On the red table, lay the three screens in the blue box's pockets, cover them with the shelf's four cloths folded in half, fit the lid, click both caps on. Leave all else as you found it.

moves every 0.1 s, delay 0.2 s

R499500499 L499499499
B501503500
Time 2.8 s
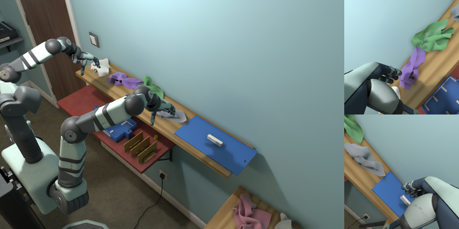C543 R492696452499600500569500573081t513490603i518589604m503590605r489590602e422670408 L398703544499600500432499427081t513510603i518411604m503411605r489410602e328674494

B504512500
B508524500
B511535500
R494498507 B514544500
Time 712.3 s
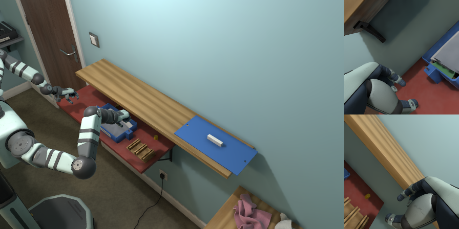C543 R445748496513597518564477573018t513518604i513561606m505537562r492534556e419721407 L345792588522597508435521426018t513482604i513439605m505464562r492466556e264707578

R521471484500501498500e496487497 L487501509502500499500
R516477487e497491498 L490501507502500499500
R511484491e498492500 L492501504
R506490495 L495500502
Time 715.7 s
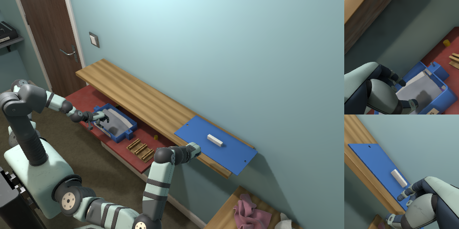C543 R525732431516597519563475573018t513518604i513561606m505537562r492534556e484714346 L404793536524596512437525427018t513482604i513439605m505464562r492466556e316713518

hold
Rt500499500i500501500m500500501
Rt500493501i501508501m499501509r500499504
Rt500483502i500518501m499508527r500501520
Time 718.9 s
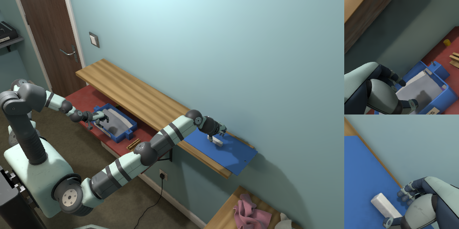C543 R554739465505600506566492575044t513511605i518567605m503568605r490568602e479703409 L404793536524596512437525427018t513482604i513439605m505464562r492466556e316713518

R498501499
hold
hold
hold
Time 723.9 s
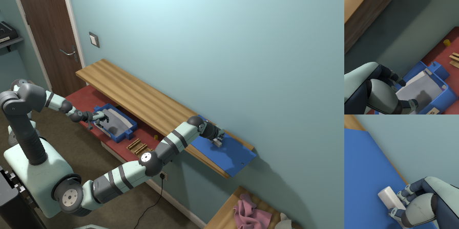C543 R553743464506600506566492575010t514528604i517550606m503549605r490549602e484705400 L404793536524596512437525427018t513482604i513439605m505464562r492466556e316713518

R498498497
R497496496
R494493495500499500500
R492492494500498500500i501479490
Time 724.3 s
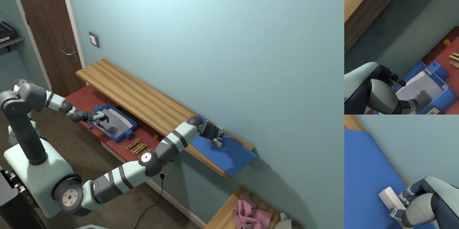C543 R553743464506600506565492575010t513528604i515550605m503549605r490549602e484705400 L404793536524596512437525427018t513482604i513439605m505464562r492466556e316713518

R490492493501498500500
R487492491501498501500
R484493488500497501500t501531484i498482491
R480495487500496501500
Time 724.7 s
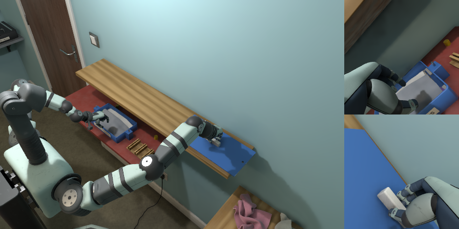C543 R550740462505600507564492577010t513527604i519549605m503550605r490550602e485703395 L404793536524596512437525427018t513482604i513439605m505464562r492466556e316713518

R478496485500497500500
R476495484500497500500
R475496484500497500500
R475496485500497500500
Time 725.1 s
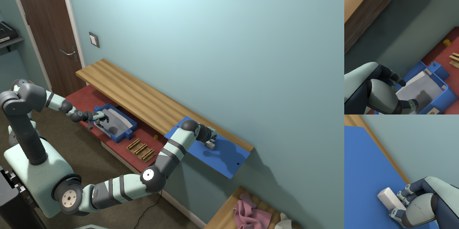C543 R542738456505600507560492580010t513527604i519549605m503550605r490550602e487703382 L404793536524596512437525427018t513482604i513439605m505464562r492466556e316713518

R474497484e498500476
R473497484500498501500e496497476
R471499484e495497476
R471499484e494497477
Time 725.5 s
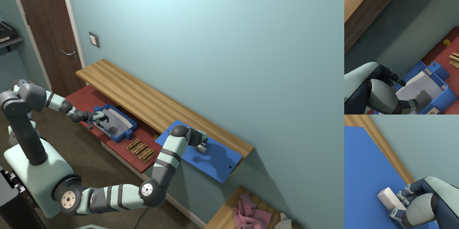C543 R531737449505600507557492582010t513527604i519549605m503550605r490550602e487704370 L404793536524596512437525427018t513482604i513439605m505464562r492466556e316713518

R471499483e494498478
R470499483e493498479
R470499484e492496480
R471498484e492497482
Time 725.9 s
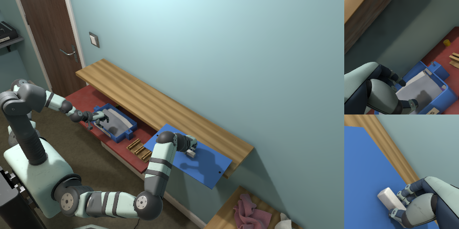C543 R519737442504600507556492582010t513527604i519549605m503550605r490550602e485703358 L404793536524596512437525427018t513482604i513439605m505464562r492466556e316713518

R472498485e493499484
R474499486e494500486
R480499489e495500490
R486499492
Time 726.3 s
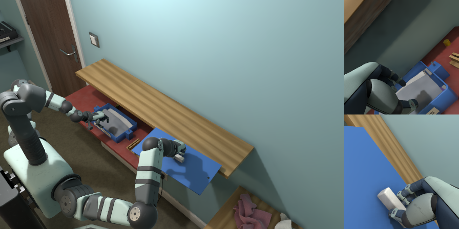C543 R507737436504600507556492582010t513527604i519549605m503550605r490550602e481703350 L404793536524596512437525427018t513482604i513439605m505464562r492466556e316713518

R491499495
hold
R498499499
hold
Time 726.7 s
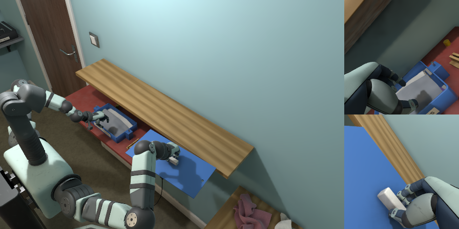C543 R501737433504600507556492582010t513527604i519549605m503550605r490550602e480703346 L404793536524596512437525427018t513482604i513439605m505464562r492466556e316713518

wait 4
R500498500
hold
R499499499t503532484i498482492
hold
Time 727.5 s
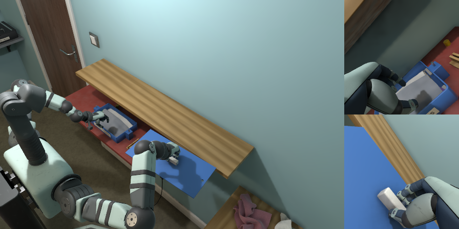C543 R502737433504600507556492582010t513527604i519549605m503550605r490550602e480703346 L404793536524596512437525427018t513482604i513439605m505464562r492466556e316713518

hold
hold
R497499500
R495500502499502499500
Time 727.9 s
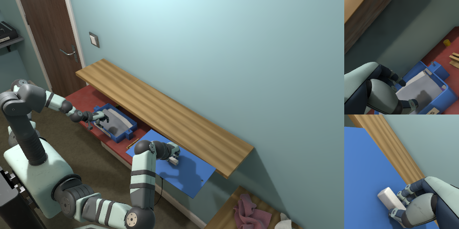C543 R502737433504600507556492582010t513527604i518550605m503550605r490550602e480703346 L404793536524596512437525427018t513482604i513439605m505464562r492466556e316713518

R493500504499503499500
R491502506498504499500
R488505508498505499500
R485510511498505499500
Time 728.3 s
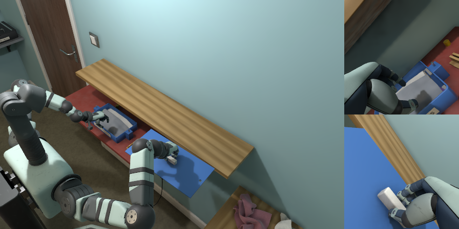C543 R500738434505600506559493581010t513527604i518550605m503550605r490550602e480701347 L404793536524596512437525427018t513482604i513439605m505464562r492466556e316713518

R483514513499504499500e499484516
R482518514e499486517
R481521515500501500500
R481523515
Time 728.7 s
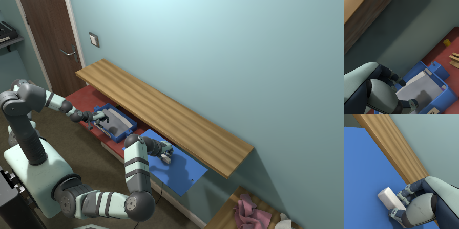C543 R493743440507600503564494577010t513527604i518550605m503550605r490550602e480696354 L404793536524596512437525427018t513482604i513439605m505464562r492466556e317713518

R481524515
R480524515
R480524516
R481524516
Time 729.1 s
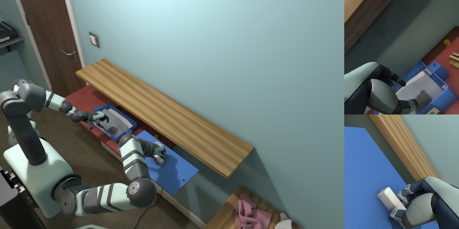C543 R485754447506600502564494576010t513527604i518550605m503550605r490550602e480692363 L404793536524596512437525427018t513482604i513439605m505464562r492466556e317713518

R482524516
R483526515
R484526515
R484525516e500509538
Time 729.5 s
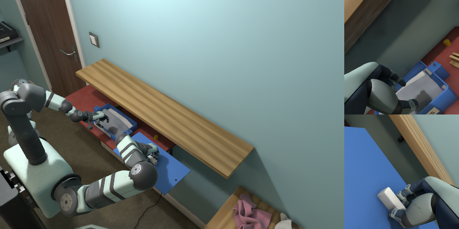C543 R477765455506600502564494576010t513527604i518550605m503550605r490550602e481690377 L404793536524596512437525427018t513482604i513439605m505464562r492466556e317713518

R484526516
R485526516500500499500
R485526516
R485526516
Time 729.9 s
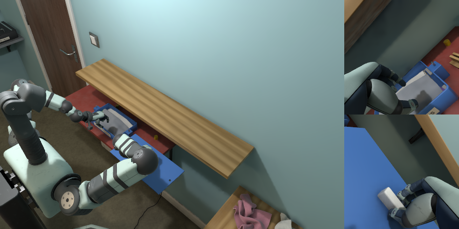C543 R470778462506600502564494576010t513527604i518550605m503550605r490550602e480693394 L404793536524596512437525427018t513482604i513439605m505464562r492466556e317713518

R485526515
R486525514
R488522513
R490517510
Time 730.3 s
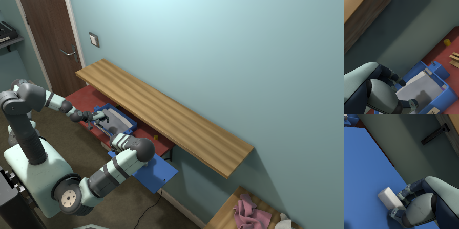C543 R464790470507600502564494576010t513527604i518550605m503550605r490550602e477699410 L404793536524596512437525427018t513482604i513439605m505464562r492466556e317713518

R493512506
R496506503
R498502501e501507502
Rm500490495e503505499
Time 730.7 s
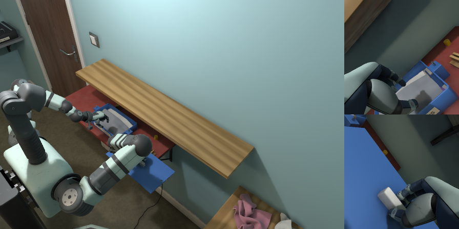C543 R460797474507600502564494576010t513527604i518550605m503550605r490550602e473704420 L404793536524596512437525427018t513482604i513439605m505464562r492466556e316713518

hold
hold
R499499498
hold
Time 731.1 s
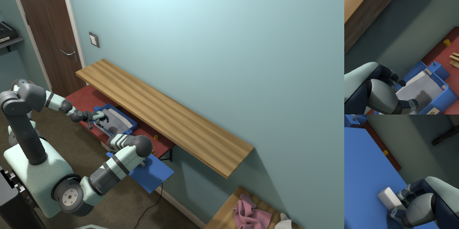C543 R460798474507600502564494576010t513527604i518550605m503549605r490549602e473706420 L404793536524596512437525427018t513482604i513439605m505464562r492466556e316713518

hold
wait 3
R501498498
hold
hold
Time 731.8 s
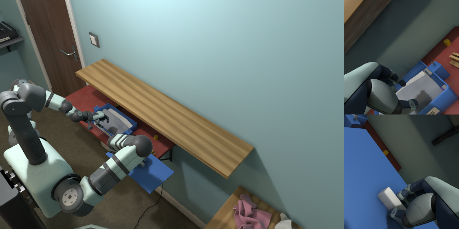C543 R459798474507600502564494576010t513527604i518550605m502549605r490549602e473706420 L404793536524596512437525427018t513482604i513439605m505464562r492466556e316713518

hold
B500502500
B501508500
R499499499 B502516500
B502524500
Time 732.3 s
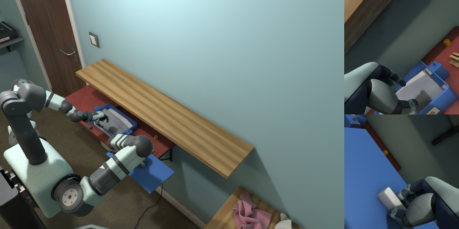C543 R460797474507600502564494576010t513527604i518550605m502549605r490549602e473706420 L403793536524596512437525427018t513482604i513439605m505464562r492466556e316713518

B503531500
Ri498481492m502489494 B504538500
B505544500
B505549500
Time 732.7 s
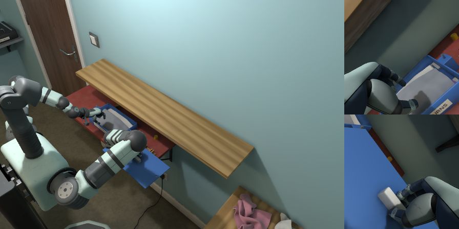C543 R452798483506600502564494576010t513527604i518550605m502549605r490549602e467706428 L396793545524596512437525427018t513482604i513439605m505464562r492466556e310713525

Rm500490495 B505554499
B506558499
B506561500
B506561500
